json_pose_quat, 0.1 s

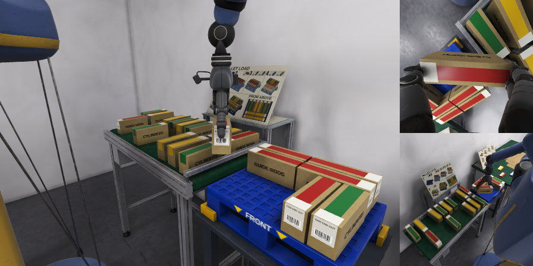R 302 -662 193, 0 0 -100, 94 33 0, 152, tips 0 -99 172, 15 98 173, -15 98 173. Base. Camera -343 -879 372, 87 39 -30, 41 -91 -2
{"arm": {"position": [0.302, -0.662, 0.193], "rotation": [0.000, 0.579, 0.815, 0.000], "gripper": 0.152, "thumb": [0.000, -0.099, 0.172], "index": [0.015, 0.098, 0.173], "middle": [-0.015, 0.098, 0.173]}, "base": [0.000, 0.000, 0.000]}

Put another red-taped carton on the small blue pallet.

{"arm": {"position": [0.268, -0.721, 0.194], "rotation": [0.001, 0.668, 0.744, 0.001], "thumb": [0.000, -0.068, 0.182], "index": [0.015, 0.074, 0.182], "middle": [-0.015, 0.069, 0.183]}}
